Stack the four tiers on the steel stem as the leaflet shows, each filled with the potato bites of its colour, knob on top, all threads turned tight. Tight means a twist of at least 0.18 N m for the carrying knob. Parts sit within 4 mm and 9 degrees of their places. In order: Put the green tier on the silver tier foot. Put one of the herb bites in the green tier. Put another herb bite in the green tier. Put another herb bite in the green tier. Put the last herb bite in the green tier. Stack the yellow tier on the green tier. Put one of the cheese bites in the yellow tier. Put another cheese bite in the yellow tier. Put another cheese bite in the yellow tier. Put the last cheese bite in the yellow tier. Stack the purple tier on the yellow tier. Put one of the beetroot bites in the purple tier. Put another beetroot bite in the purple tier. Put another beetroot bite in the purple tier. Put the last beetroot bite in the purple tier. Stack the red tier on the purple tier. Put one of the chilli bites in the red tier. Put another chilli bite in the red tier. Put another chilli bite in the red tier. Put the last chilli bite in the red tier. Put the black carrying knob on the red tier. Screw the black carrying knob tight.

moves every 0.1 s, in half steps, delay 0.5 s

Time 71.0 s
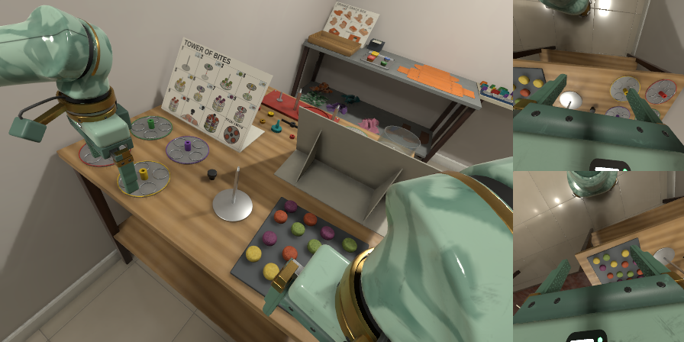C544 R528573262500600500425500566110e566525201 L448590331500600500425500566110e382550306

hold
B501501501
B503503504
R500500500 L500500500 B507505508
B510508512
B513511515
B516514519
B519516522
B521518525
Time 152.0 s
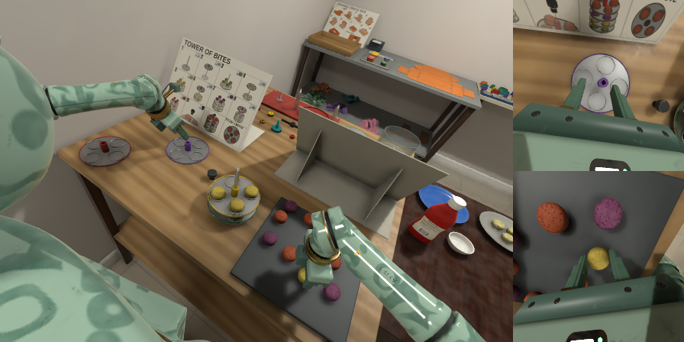C544 R557646310509600499489500401039e588585248 L458633421533587538575500434046e379586361

R451460588500522500500
R448472595500524500500
R447478597500524500500
R446478594500524500500
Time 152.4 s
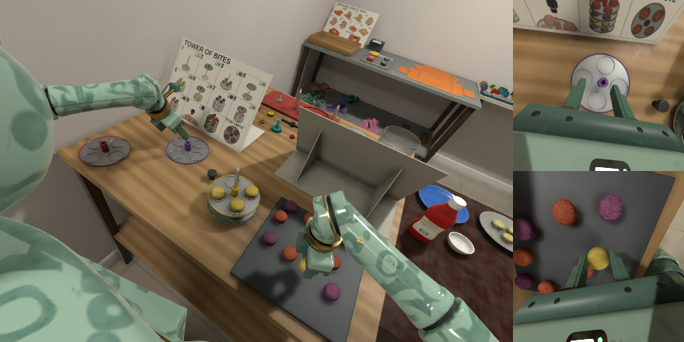C544 R553634316508600498483500401039e588583256 L458633421533586538575500434046e379586361

R446478594503524499500e442480592
R445478596503524499500
R448478595502524501500e427476583
R446480594502524501500e420470578
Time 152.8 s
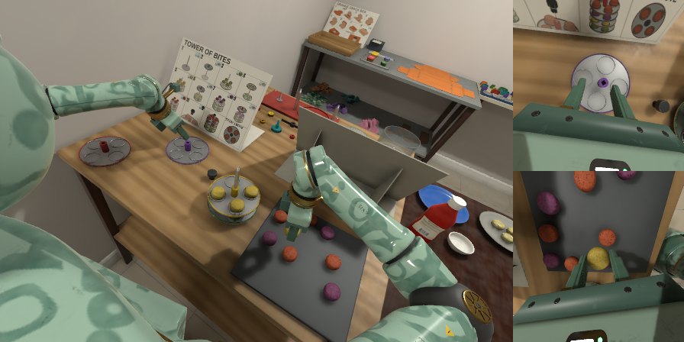C544 R543627336508600496466499406039e580582280 L458633421533587538575500434046e379586361

R442482592503524499500
R432490586503524499500
R424500571503526499500
R421520534503522499500
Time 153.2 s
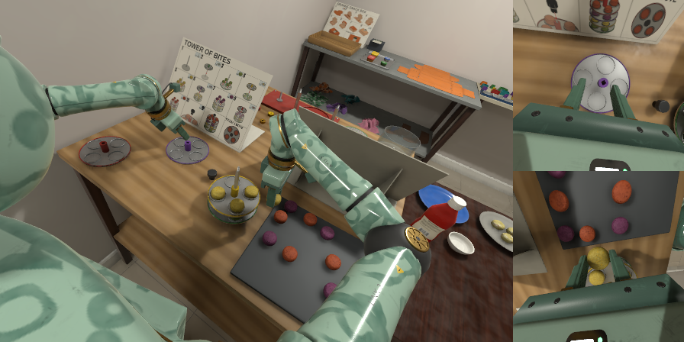C544 R532623354507600495452499412039e569578295 L458633421533587538575500434046e379586361

R426538499503518499500e462522516
R452548489502512501500e485528504
R481546494
R496530498
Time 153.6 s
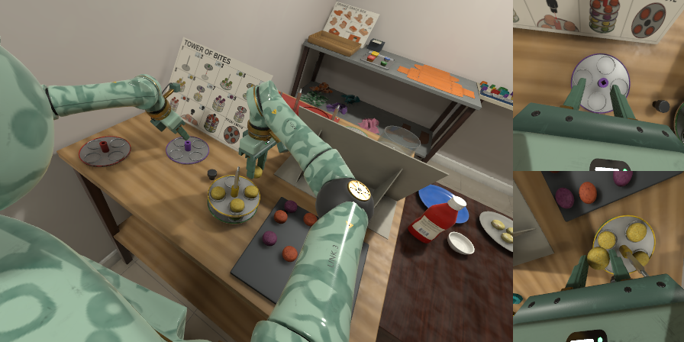C544 R519620374506600493436499423039e550573311 L458633421533587538575500434046e379586361

hold
hold
hold
hold
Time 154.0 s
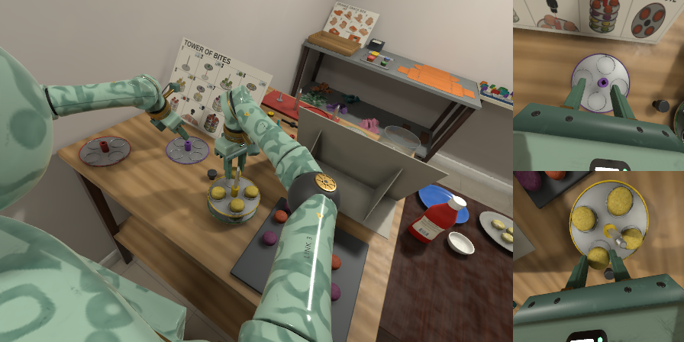C544 R506628375506600493428500431039e539577316 L458633421533586538575500434046e379586361

R499508497
R499516497
R501518498
R501514498
R501508498
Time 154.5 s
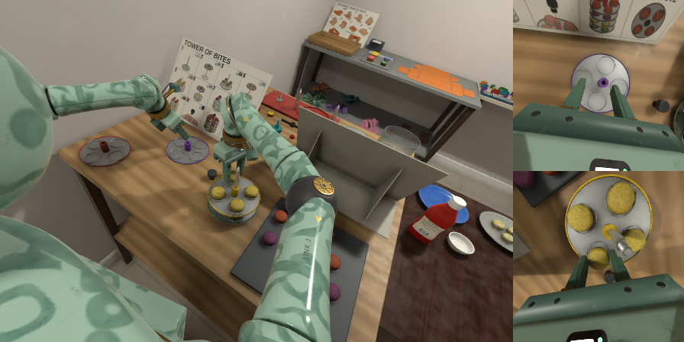C544 R506631375506600493428500431039e539579316 L458633421533587538575500434046e379585361

R501504498500500500513
hold
hold
hold
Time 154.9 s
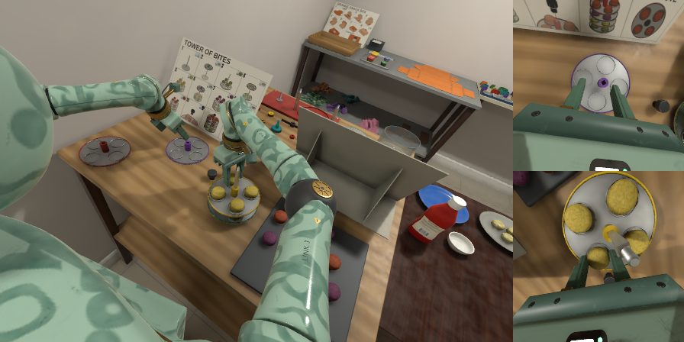C544 R506634375506600493428499431039e539581316 L458633421533587538575500434046e379586361

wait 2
R502480501 L506512496
R507460503502498501497 L511528494
R530450516504494502500 L515542496
R553452524503486503500 L520548500
R576468513505480504500 L518544504
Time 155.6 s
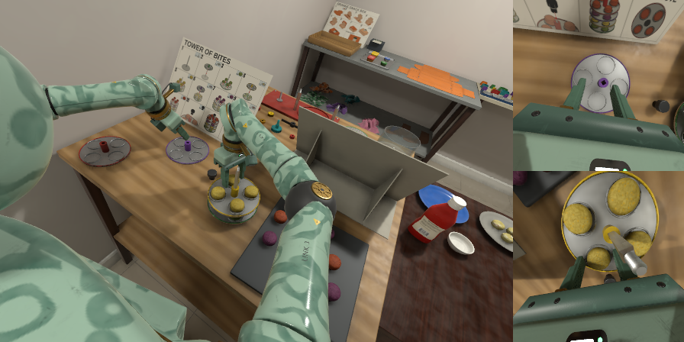C544 R506635375506600493428499431052e539582316 L458633421533587538575500434046e379585361

R586486489506476507500 L513532506
R575498451506474507500 L507516503
R555506422504476506500 L504504502500500500466
R537514405504478506500
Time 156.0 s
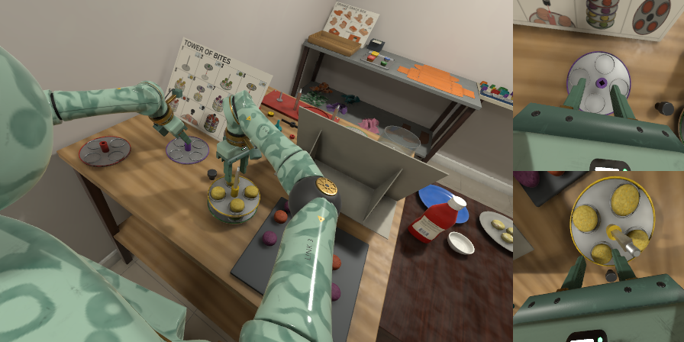C544 R510627377505600495430500428049e541576316 L460640420533587537575500434046e383590361

R526520400504478506500
R520522399501476507500
R515524399501476507500
R513530405501478507500
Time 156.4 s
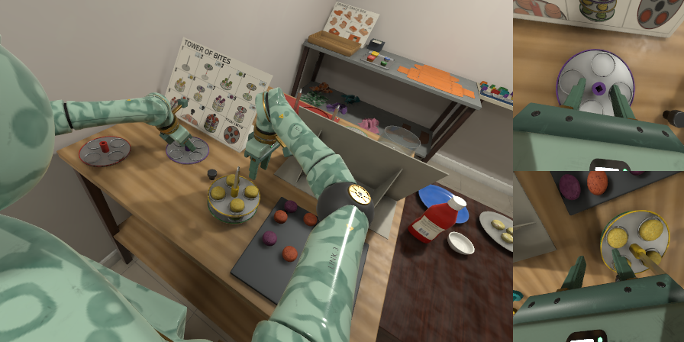C544 R527625372501600499444500417049e559576305 L463646422533587537575500434046e386592361

R510534410499482506500
R508536435498488504500
R503534464498492504500
R499520484
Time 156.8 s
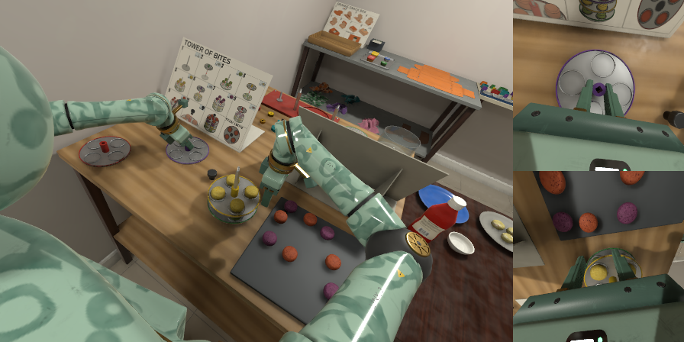C544 R532629351496600502460500409049e575582287 L463646422533587537575500434021e386592361

R499506493
R499500497500500500500
hold
hold
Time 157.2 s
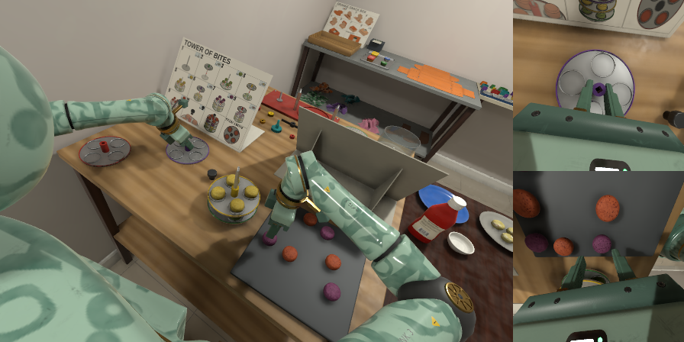C544 R534635336493600503470501405049e581585276 L463646422533587537575500434021e386592361

L502480495
L508458486500504500500
L521434472500508500500
L532420459500512500500
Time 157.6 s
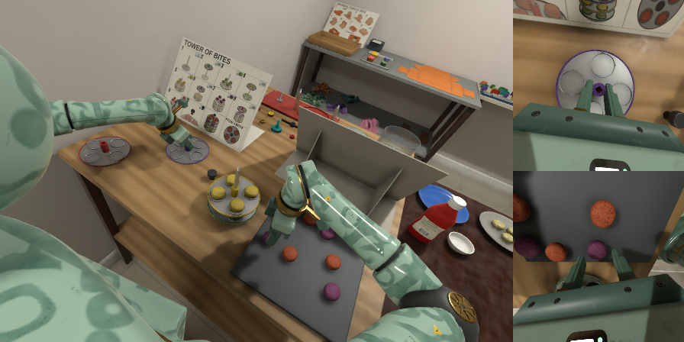C544 R534638333491600502472500404049e581587274 L463646422533587537575500434021e386592361

L539414448500516500500e503456508
L544416441500518500500e509454509
L547416440500518500500
L549420437500520500500
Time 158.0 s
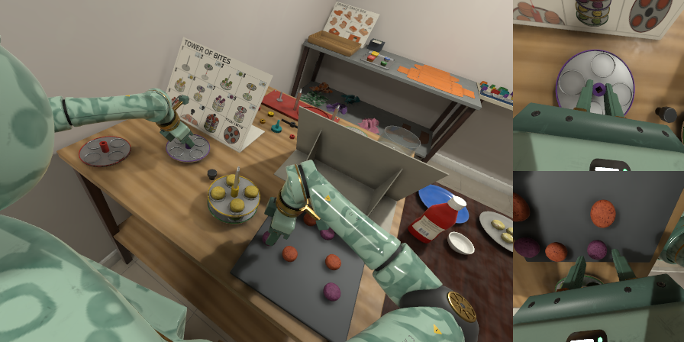C544 R534638334491600502472500404049e581587274 L465639419534587536573500432021e385589361

L550424433500522500500
L555430428500522500500
L560438422498524499500
L563450419500526500500
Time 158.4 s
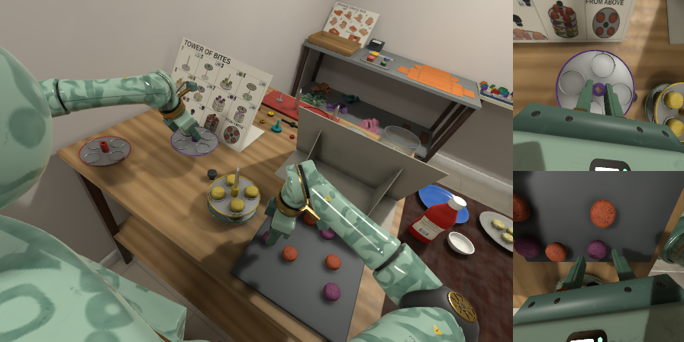C544 R534638333491600502472500404049e581587274 L474621407538586532564500423021e387580363

L565464415500526500500
L567476412500526500500
L567488412500526500500
L562498418500526500500
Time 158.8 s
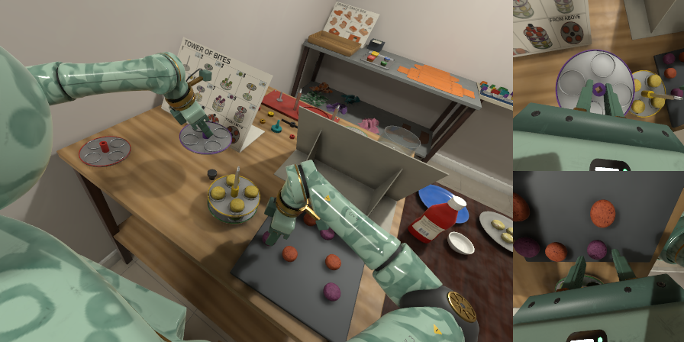C544 R534638334491600502472500404049e581587274 L484607394543586527552500415021e391574364

L548504434500520500500
L532504453498514499500
L516502474498508499500
hold
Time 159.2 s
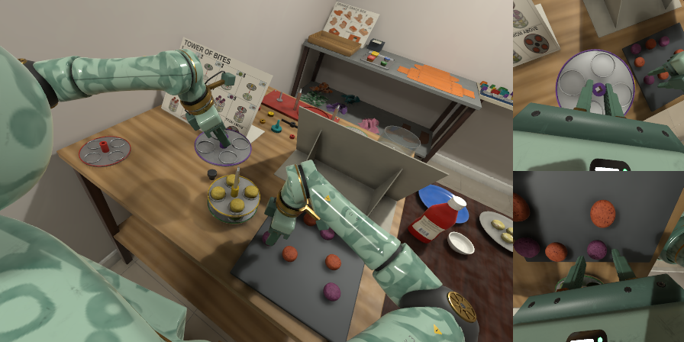C544 R534638334491600502472500404049e581587274 L501601374547587517533500405021e404569364

hold
hold
hold
L500508500
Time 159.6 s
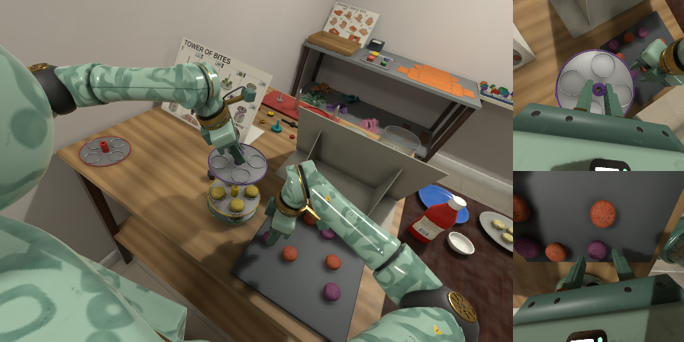C544 R534638334491600502472500404049e581587274 L508602363549587511522500402021e412569363

L500518500
L498522499500498500500
L498520499
L498522499
L498526499
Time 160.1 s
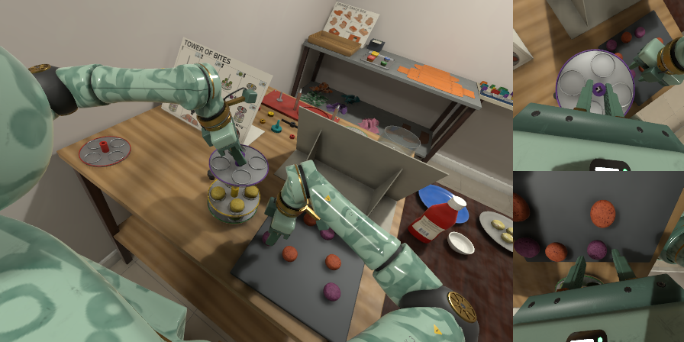C544 R534638334491600502472500404049e581587274 L508602363549587511521500402021e412569363

L498538499500498500500
L500552500
L500558500
L500554500e495530498
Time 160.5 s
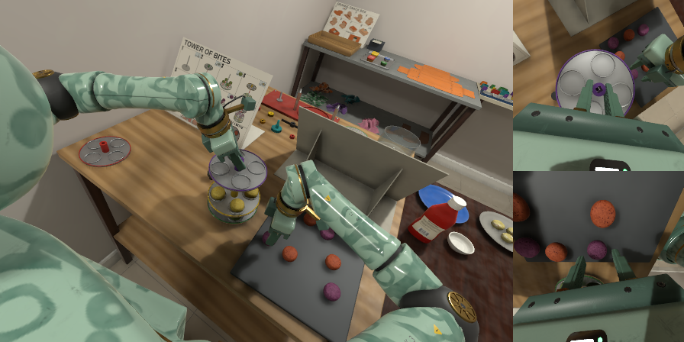C544 R534638334491600502472500404049e581587274 L508607363549587511522500403021e411572363

L500542500e496520498
L500528500
L500514500
L500504500500500500525
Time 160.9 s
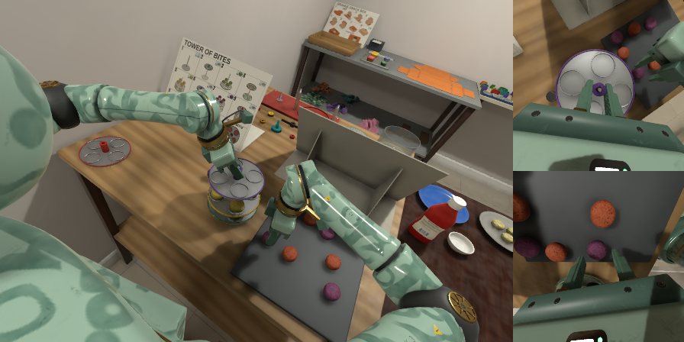C544 R534638333491600502472500404049e581587274 L508618363548587511523500403021e411580363

hold
L498502499
L498500499
hold
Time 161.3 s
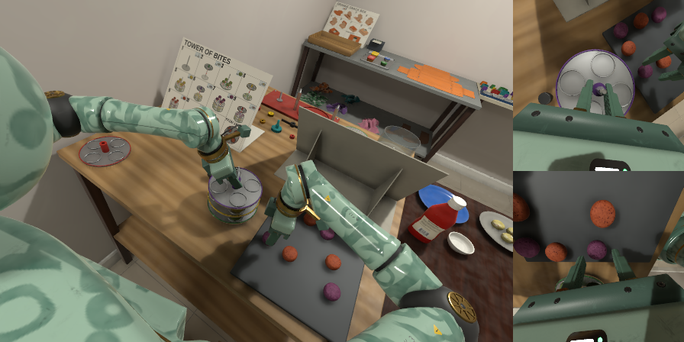C544 R534638333491600502472500404049e581587274 L508625363549587511523500403021e410583362

hold
R501514503500500500497 L488482497
R501530503 L473466496501498498500
R499534502 L451454502501492498500
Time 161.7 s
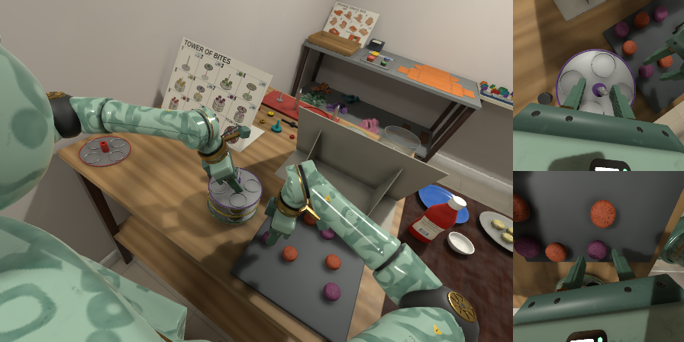C544 R534638334491600502472500404049e581587274 L508625363548587511523500403046e410583362

R500530500 L429452507500486500500
R500518500 L410468518499478502500
R498508499500500500497 L400488527499472502500
L397506534499468502500
R500498500501500498497 L397516539500466500500
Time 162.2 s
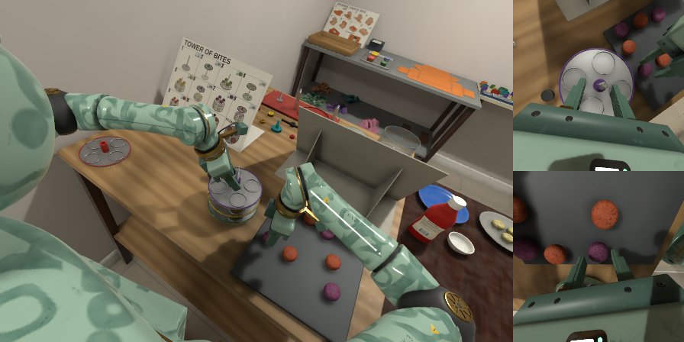C544 R535642334491600502472499404046e581589274 L504620363549586512524500403046e404580364

R501498498 L397520539500466500500
R499498497500500500497 L397520539499466502500
L397520539499466502500
L395520538499464502500
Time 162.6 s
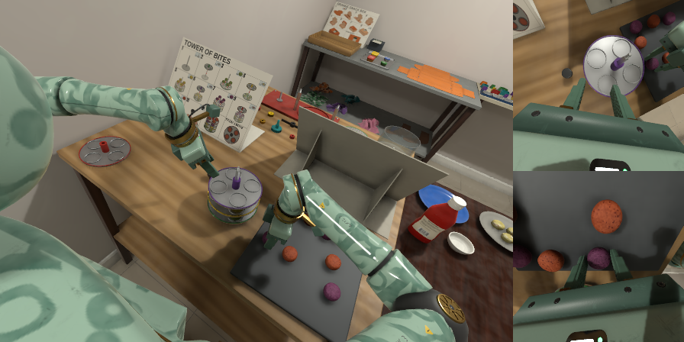C544 R534646334491600502472499404043e580591274 L485615368546586521541500409046e386576363

R500500500 L395520538499464502500
L395518538500466500500
L396520536500466500500
L397518537499466502500
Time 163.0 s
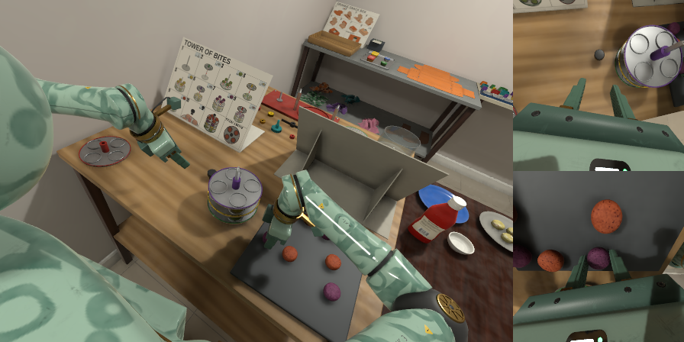C544 R535646334492600502472500404039e581591274 L466618375541586530560500420046e372577360

L397518537501466503500
L397518534502464501500
L397518534500464500500
L398520535500466500500
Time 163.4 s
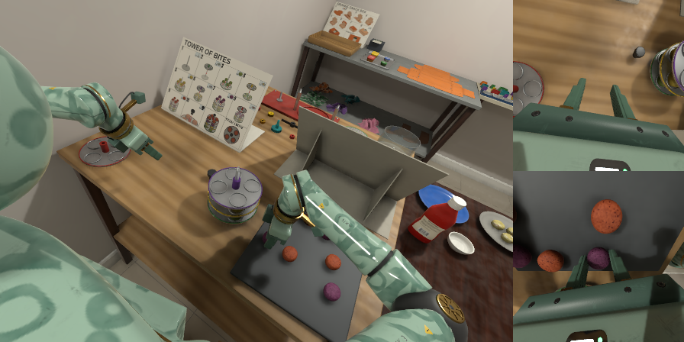C544 R535646334492600502472500404039e581591274 L443623383531586539579499438046e355578351

L402524537500468500500
L413528537500472500500
L439530532499480502500
L467528524501488503500
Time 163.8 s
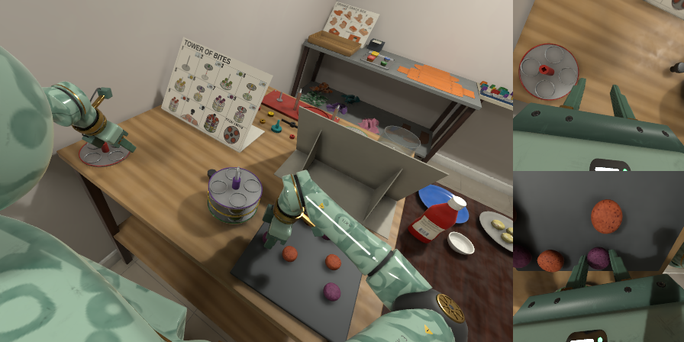C544 R535646334492600502472500404039e581591274 L418628392518586547593500464046e340577338

L488518512
L497504503
hold
hold
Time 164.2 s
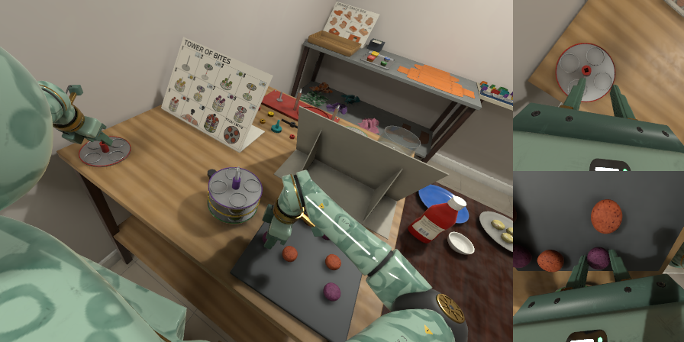C544 R535646334492600502472500404039e581591274 L400632399509587549599499483046e335577333

hold
hold
R499480502
R498458505
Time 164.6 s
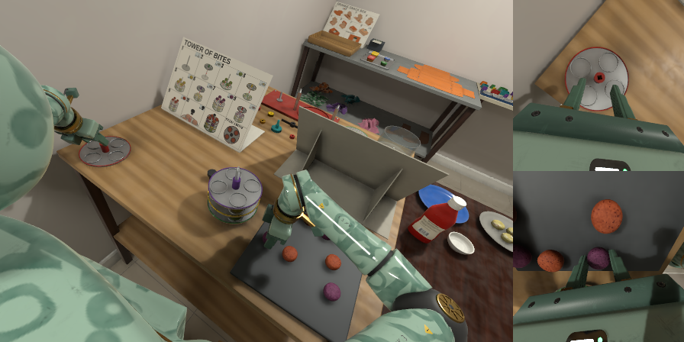C544 R535646334492600502472500404039e581591274 L395636403505587550599500489046e335578333

R492436518
R487422534
R480422553 L500500500
R475428570
R469436578
R466446579
